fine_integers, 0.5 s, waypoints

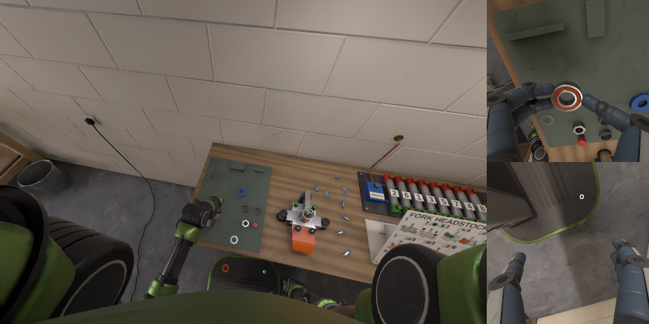R 31 -206 538, 8 -3 -100, 95 -29 9, 126, tips 0 -75 146, 12 74 147, -12 74 147. L 331 154 889, 1 0 -100, 92 -38 0, 34, tips 0 26 128, 12 -26 130, -12 -25 130. Base. Camera 99 6 1727, 54 4 -84, 8 -100 0
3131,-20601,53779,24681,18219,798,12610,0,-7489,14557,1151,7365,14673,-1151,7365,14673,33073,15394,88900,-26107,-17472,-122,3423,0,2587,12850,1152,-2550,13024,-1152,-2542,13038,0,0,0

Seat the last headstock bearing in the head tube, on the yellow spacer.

3136,-20612,53777,24696,18225,808,12610,0,-7483,14560,1152,7360,14675,-1152,7360,14675,34422,-4263,95859,-30197,-8388,-28,1962,0,1943,12556,1151,-1965,12846,-1152,-1936,12840,3,-8,0
